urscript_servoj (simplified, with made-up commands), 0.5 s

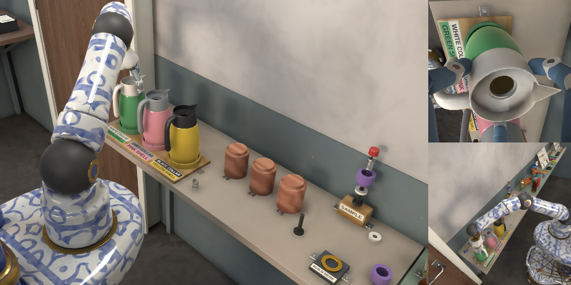R joints -26 54 29 60 -34 66 94, 565 378 172, 18 -2 -98, 77 -62 15, 71, tips 0 -43 146, 38 23 146, -37 23 145. Torso joints 497. Base. Camera -305 -615 853, 67 48 -57, 61 -79 5
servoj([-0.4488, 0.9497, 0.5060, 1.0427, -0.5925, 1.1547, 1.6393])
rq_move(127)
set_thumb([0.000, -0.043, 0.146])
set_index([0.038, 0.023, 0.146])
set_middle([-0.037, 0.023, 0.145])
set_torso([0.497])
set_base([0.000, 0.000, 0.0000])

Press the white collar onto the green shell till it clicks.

servoj([-0.4477, 0.9510, 0.5053, 1.0310, -0.5820, 1.1715, 1.6255])
rq_move(153)
set_thumb([0.000, -0.022, 0.140])
set_index([0.010, 0.006, 0.137])
set_middle([-0.010, 0.005, 0.136])
set_torso([0.496])
